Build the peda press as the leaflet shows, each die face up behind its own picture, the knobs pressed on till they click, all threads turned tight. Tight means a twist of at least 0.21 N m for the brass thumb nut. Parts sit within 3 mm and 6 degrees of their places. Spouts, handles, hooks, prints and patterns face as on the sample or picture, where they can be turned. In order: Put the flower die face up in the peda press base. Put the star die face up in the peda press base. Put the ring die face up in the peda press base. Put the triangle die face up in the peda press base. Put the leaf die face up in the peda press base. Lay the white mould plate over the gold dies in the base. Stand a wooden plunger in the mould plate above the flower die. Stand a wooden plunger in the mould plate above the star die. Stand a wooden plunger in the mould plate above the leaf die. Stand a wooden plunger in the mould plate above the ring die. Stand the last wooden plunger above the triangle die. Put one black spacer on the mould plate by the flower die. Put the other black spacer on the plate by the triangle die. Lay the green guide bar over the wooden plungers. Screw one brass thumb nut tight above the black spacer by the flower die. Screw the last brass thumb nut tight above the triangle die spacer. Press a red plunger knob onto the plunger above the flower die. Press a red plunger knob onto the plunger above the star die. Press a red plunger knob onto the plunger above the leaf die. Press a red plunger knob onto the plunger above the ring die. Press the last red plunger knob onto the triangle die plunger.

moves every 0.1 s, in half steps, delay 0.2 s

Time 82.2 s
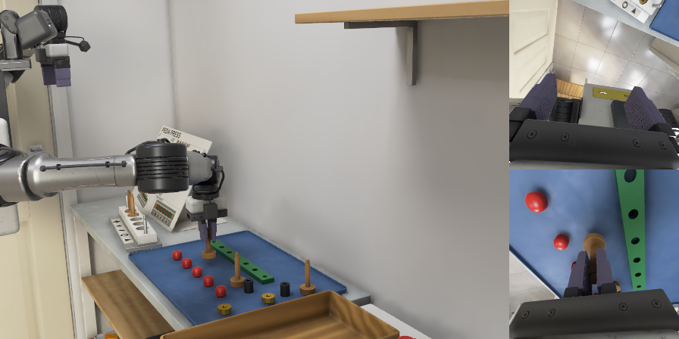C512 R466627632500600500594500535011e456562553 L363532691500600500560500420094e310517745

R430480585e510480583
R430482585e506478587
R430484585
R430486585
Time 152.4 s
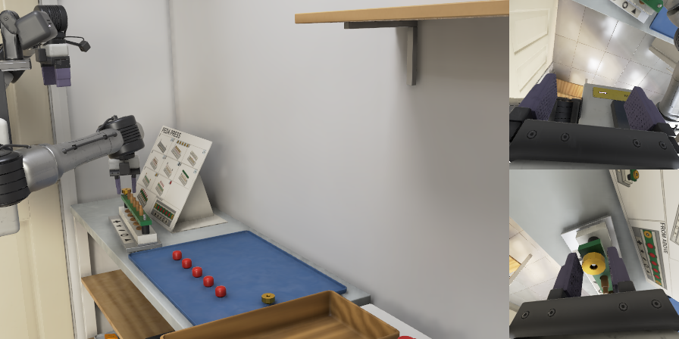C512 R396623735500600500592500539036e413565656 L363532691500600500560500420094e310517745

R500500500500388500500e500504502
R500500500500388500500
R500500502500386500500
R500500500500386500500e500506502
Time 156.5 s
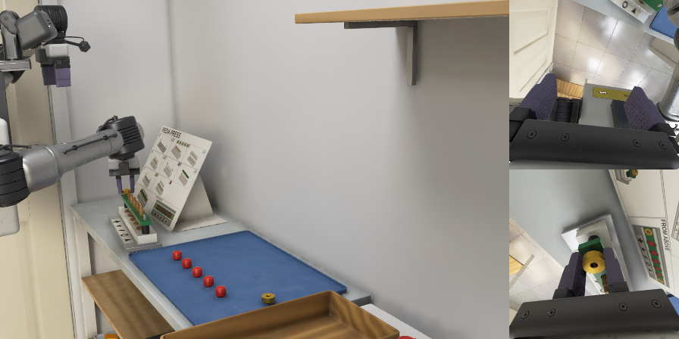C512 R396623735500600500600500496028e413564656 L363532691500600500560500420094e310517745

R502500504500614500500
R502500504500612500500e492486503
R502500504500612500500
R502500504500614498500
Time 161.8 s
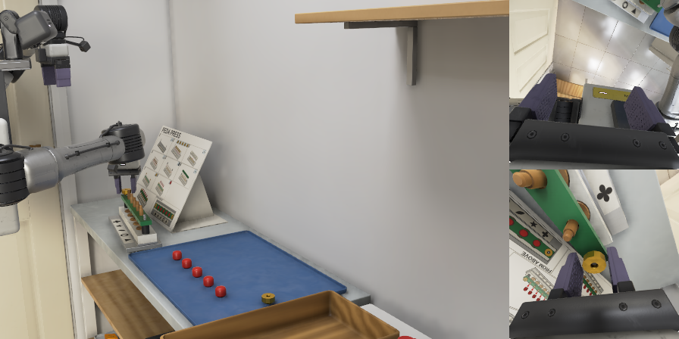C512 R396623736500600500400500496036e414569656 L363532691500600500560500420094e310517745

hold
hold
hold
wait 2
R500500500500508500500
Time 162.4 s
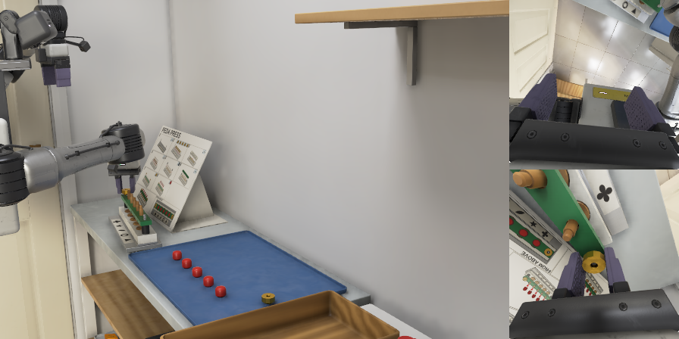C512 R396623736500600500400500496029e414569656 L363532691500600500560500420094e310517745

R500500500500546500500
R500500500500588500500e500498498
R500500500500608500500
R500500500500612500500e498494502
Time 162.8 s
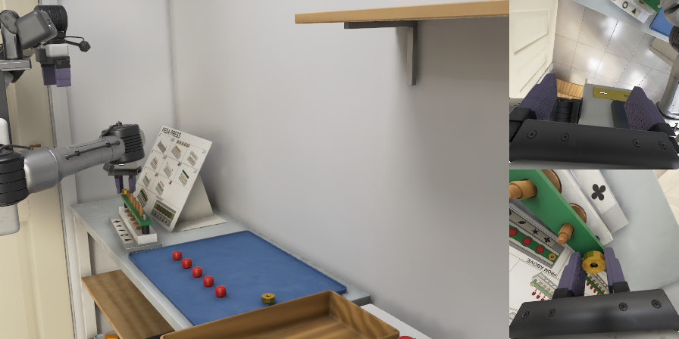C512 R396623735500600500404500528029e414569656 L363532691500600500560500420094e310517745

R500500500500612500500
R500500502500614500500e498492498
R500500502500614500500
R500500502500614500500e498494500
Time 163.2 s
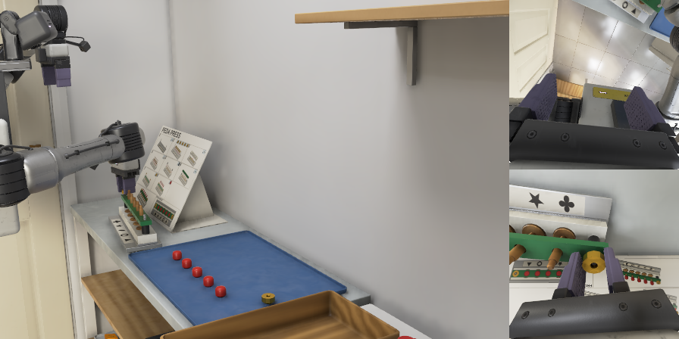C512 R396623735500600500455500589029e414568656 L363532691500600500560500420094e310517745

R500500502502612500500
R500500502500612500500e498488498
R500500502500612500500
R500500504500612500500
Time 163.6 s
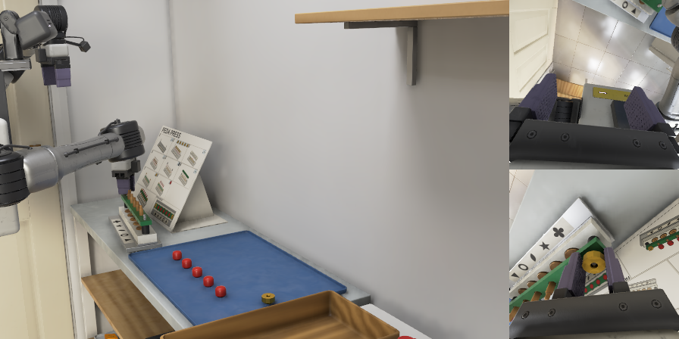C512 R396623735500600500535500594029e413567656 L363532691500600500560500420094e310517745

R500500504500612500500
R500500504500614500500e496492502
R500500504500614500500
R500500504500612498500
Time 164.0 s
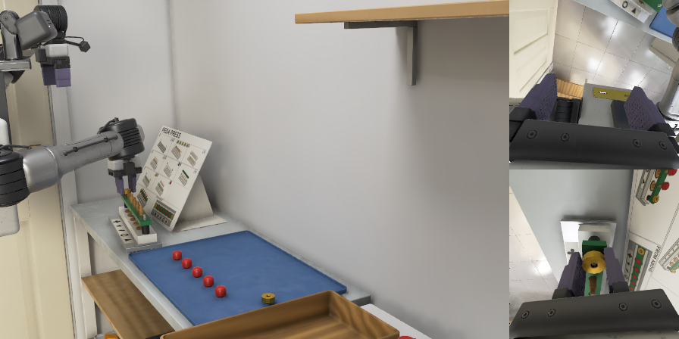C512 R396623735500600500593500537029e413565656 L363532691500600500560500420094e310517745

R500500504500612498500e494490502
R502500504502614500500
R502500504502614500500e498488500
R502500504500612498500
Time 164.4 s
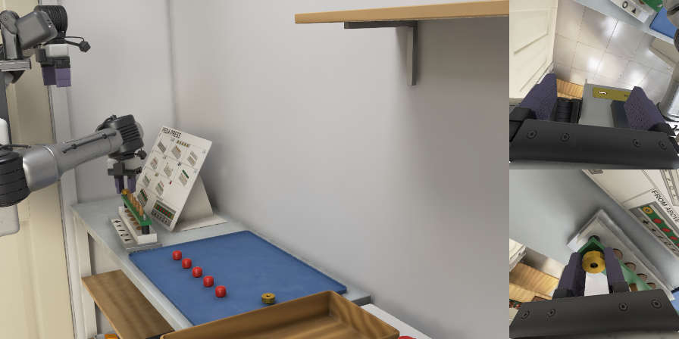C512 R396623735500600500590500457029e413564657 L363532691500600500560500420094e310518745

R502500504500612498500e492488503
R502500504500614500500
R502500502500612500500
R502500502500612498500e494486500
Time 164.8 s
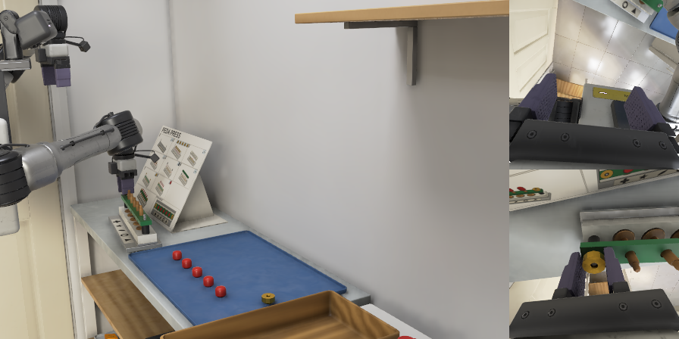C512 R396623735500600499529500404029e412561657 L363532691500600500560500420094e310517745

R502500502500614498500
R502500502500614498500e492486501
R502500502500612500500
R502500502500604500500e492488503
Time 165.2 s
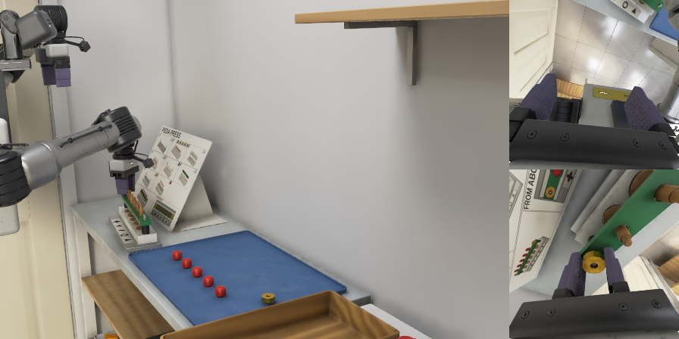C512 R396623735500600500449500414029e410559657 L363532691500600500560500420094e310517745

R502500502500568498500
hold
R502500502500504500500
hold
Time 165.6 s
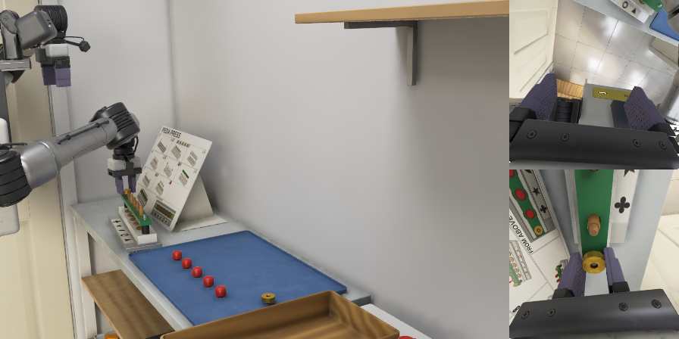C512 R396623735500600500414500449029e409557658 L363532691500600500560500420094e310517745

R502500502500500500510
R502500502500498500508
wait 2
R500500500
hold
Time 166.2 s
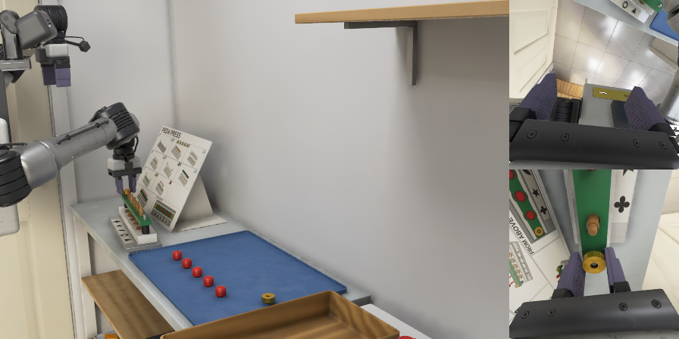C512 R396623736500600500414500449037e409557658 L363532691500600500560500420094e310517745

R500500498500492500500
R500500500500454500500
R500500500500414500500e504508500
R500500500500392500500
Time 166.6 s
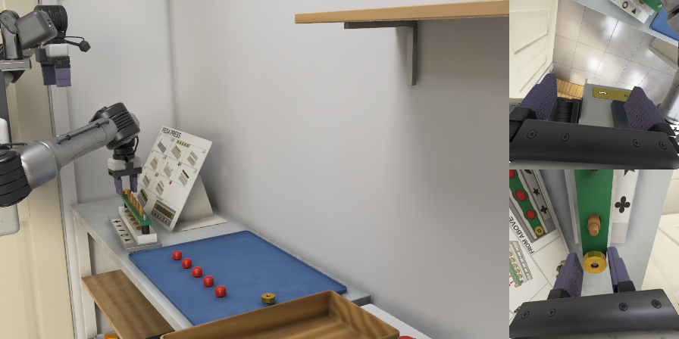C512 R396623736500600500417500444037e410558657 L363532691500600500560500420094e310517745

R500500500500388500500
R500502500500388500500e506512496
R500500500500388500500
R500500500500386500500e504508498
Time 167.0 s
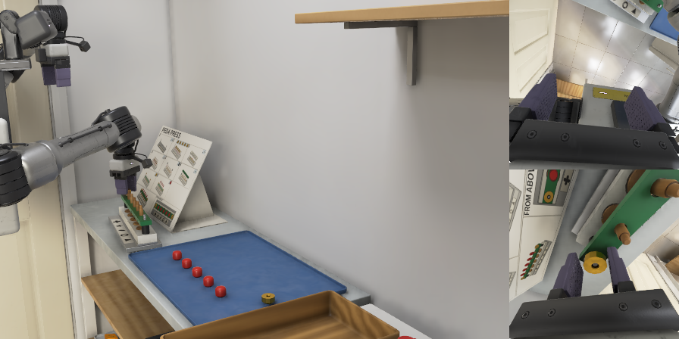C512 R396623736500600500480500402037e411560657 L363532691500600500560500420094e310517745

R500500500500386500500
R500500500500388500500
R500500500500388500500e502506500
R500500500500388500500
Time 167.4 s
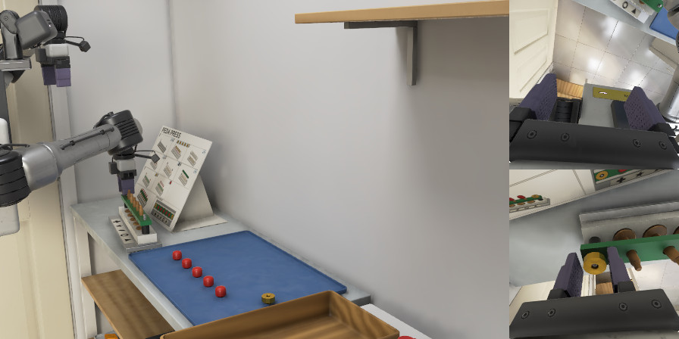C512 R396623736500600500559500419037e412563657 L363532691500600500560500420094e310517745

R500500500500388500500
R500502500500388500500e502510502
R500500500500386500500
R500500500500388500500
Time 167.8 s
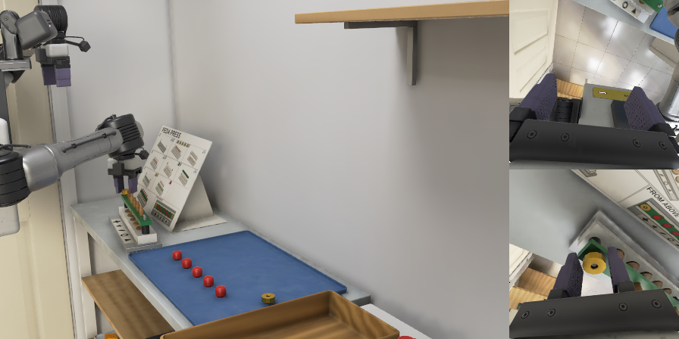C512 R396624735500600500599500489037e413565656 L363532691500600500560500420094e310517745

R500500500500388500500e502508500
R500500500500388500500
R500500500500388500500
R500500500500386500500e500506502
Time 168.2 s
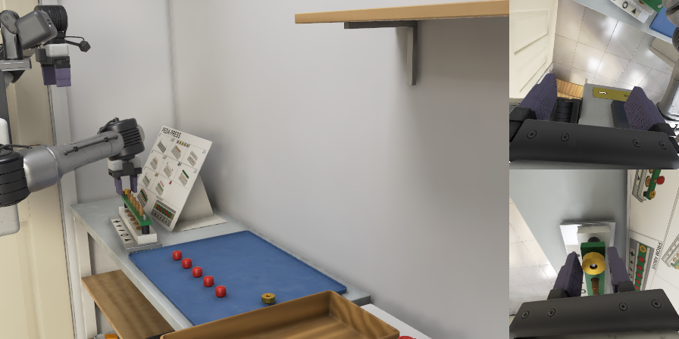C512 R396623736500600500576500565037e413566656 L363532691500600500560500420094e310517745

R500500500500386500500
R500500500500388500500e500504500
R500502500500388500500
R500500500500386500500e500504500
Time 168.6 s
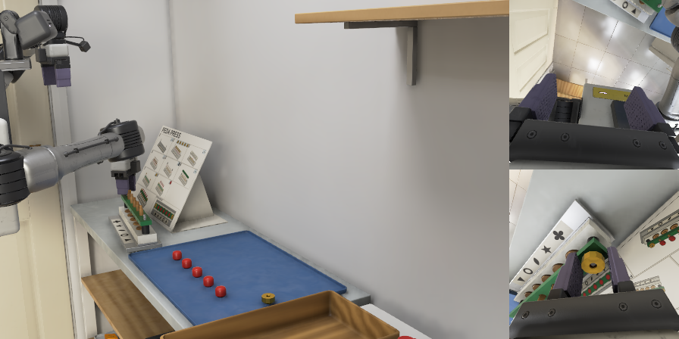C512 R396623736500600500503500600037e413568656 L363532691500600500560500420094e310517745

R500500500500388500500
R500498500502388500500e502502502
R500500500500388500500
R500500500500386500500
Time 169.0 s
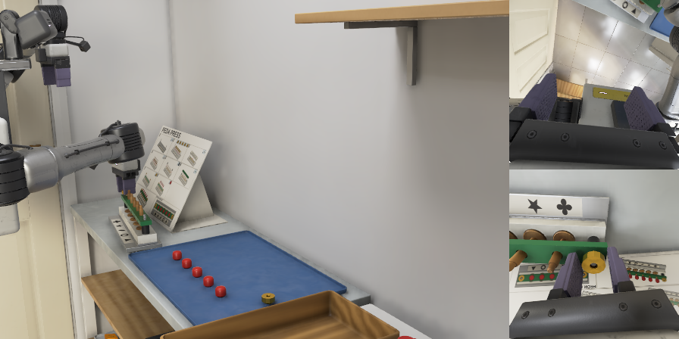C512 R396623736500600500429500570037e414569656 L363532691500600500560500420094e310517745

R500500500500394500500e500504502
R500500500500432500500
hold
hold
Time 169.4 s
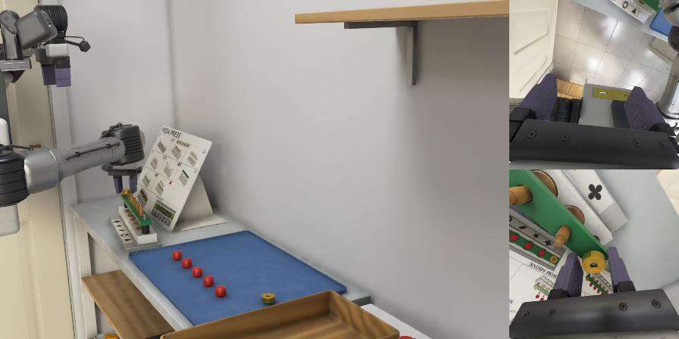C512 R396623736500600500400500500037e414570656 L363532691500600500560500420094e310517745

hold
R500500500500500500463
hold
hold
hold
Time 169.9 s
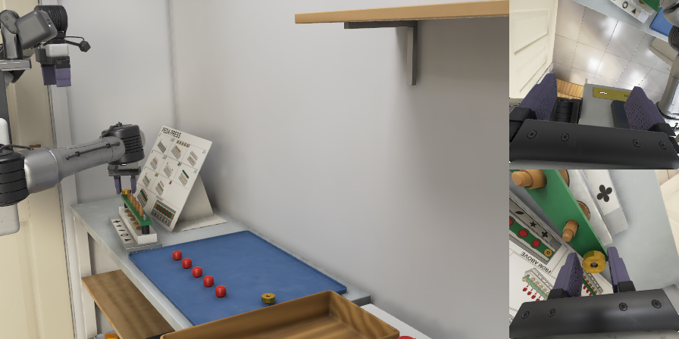C512 R396623736500600500400500496036e414570656 L363532691500600500560500420094e310517745

hold
hold
R502500500500526500500
R502500500500570500500e500494498
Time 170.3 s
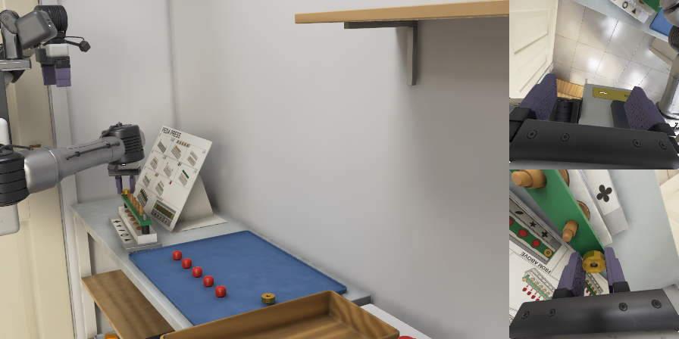C512 R396623736500600500400500496029e414570656 L363532691500600500560500420094e310517745

R500500500500600500500
R500500500500610500500
R500500500500612500500e500492498
R500500500500612500500
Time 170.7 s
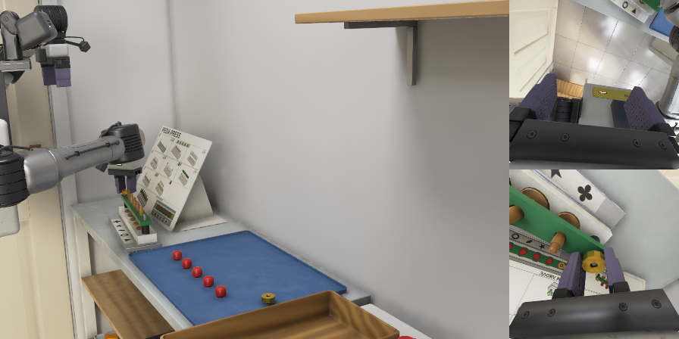C512 R396623736500600500417500556029e414569656 L363532691500600500560500420094e310518745

R500502500500614500500
R500502502500614500500e498496500
R500502502500612500500
R500502502500612500500e496490504
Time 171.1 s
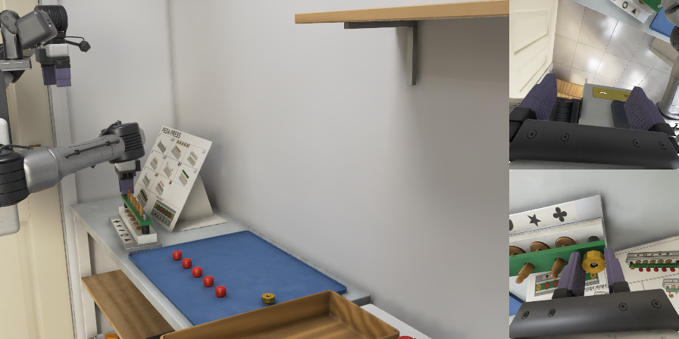C512 R396623735500600500485500599029e414568656 L363532691500600500560500420094e310517745

R500502502500614500500
R500502502500614500500
R500502504500614500500e494494506
R500502504500614500500
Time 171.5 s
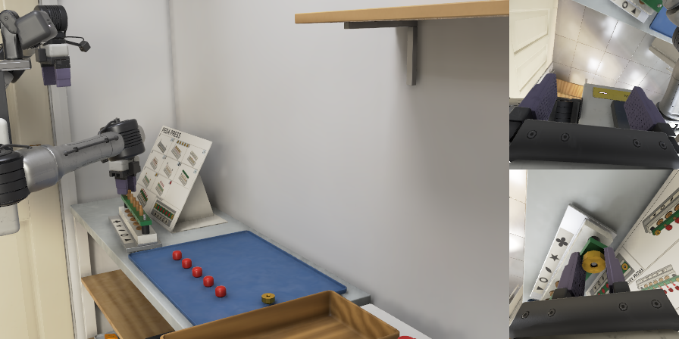C512 R396623735500600500562500578029e414566656 L363532691500600500560500420094e310517745

R500502504500614500500
R500502504500612500500e496494502
R500502504500612500500
R502502504500612500500
